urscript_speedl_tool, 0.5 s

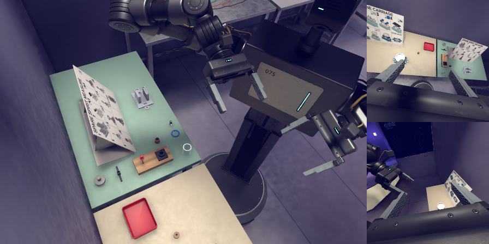R 177 497 412, 38 29 -88, -91 -5 -41, 110. L 332 584 325, -67 73 -12, -33 -16 93, 110. Base. Camera 1162, 5 82 57, 100 -6 0

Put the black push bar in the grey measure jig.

speedl(in_tool([-0.105, 0.116, 0.067, -0.35, -0.34, 0.16]), a=5) # right
rq_move(153) # right
speedl(in_tool([0.000, 0.000, 0.000, 0.00, 0.00, 0.00]), a=5) # left
rq_move(0) # left
set_base([0.000, 0.000, 0.000])
